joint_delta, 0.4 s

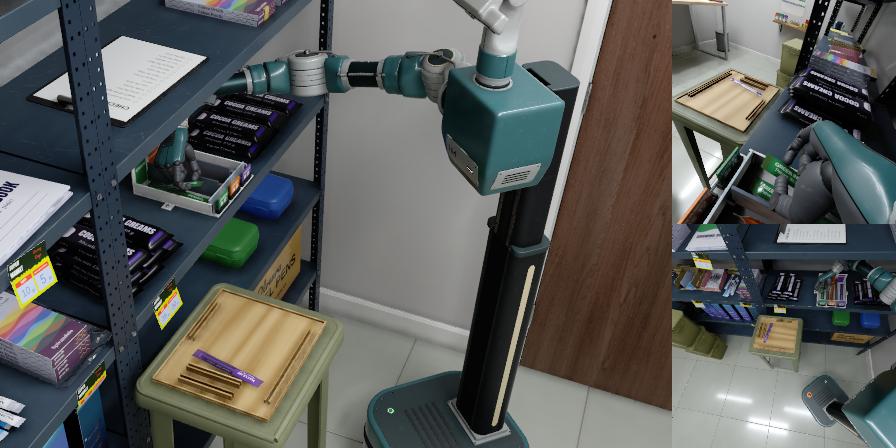R joints 69 48 -64 46 118 -81 -51, 613 -309 378, -28 28 -92, 65 76 4, 7, tips 18 31 107, 18 61 108, 6 45 63, -10 42 56, -22 42 51. Torso joints 772. Base. Camera 971 1300 1536, -33 -72 -61, -92 38 5

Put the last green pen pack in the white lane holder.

R502499499496497500499497t499502499i500497499m500499501r500501500l501500500 B500500500
